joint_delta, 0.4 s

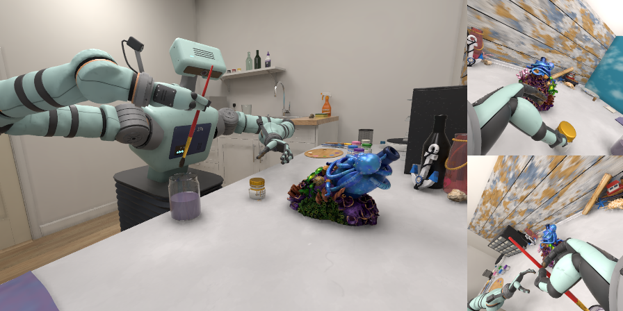R joints 147 123 -109 126 163 -46 65, 470 -224 272, -12 98 -15, 94 7 -33, 0, tips 14 30 90, 16 44 92, 5 38 54. L joints 73 72 -54 138 31 -41 150, 502 21 102, 0 -93 -36, -100 0 -1, 70, tips 12 2 105, 18 -80 106, 4 -80 106. Torso joints 71. Camera 847 -603 254, -61 77 -20, 79 61 -4

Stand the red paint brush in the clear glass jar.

R478507456533494555426501t501503499i501497498m500499501 Lt500500500i500500500m500500500
